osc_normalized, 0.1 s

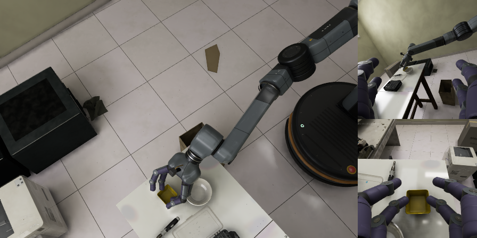R 1038 -255 63, 76 5 -65, 6 -100 0, 62, tips 22 -41 176, 22 40 176, -22 28 178, -22 -28 178. L 574 248 285, 36 -93 -7, -86 -31 -40, 151, tips 22 88 176, 22 -88 176, -22 -88 176, -22 88 176. Camera 1096 -24 1164, -23 -35 -91, -77 64 -5

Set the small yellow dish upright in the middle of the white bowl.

[0.000, 0.001, 0.009, 0.000, 0.000, 0.000, 0.18, 0.000, 0.000, 0.000, 0.000, 0.000, 0.000, 0.000, 0.000, 0.000, 0.000, 0.000, 0.000, 0.000, 0.000, 0.000, 0.000, 0.000, 0.000, -1.00, 0.000, 0.000, 0.000, 0.000, 0.000, 0.000, 0.000, 0.000, 0.000, 0.000, 0.000, 0.000]
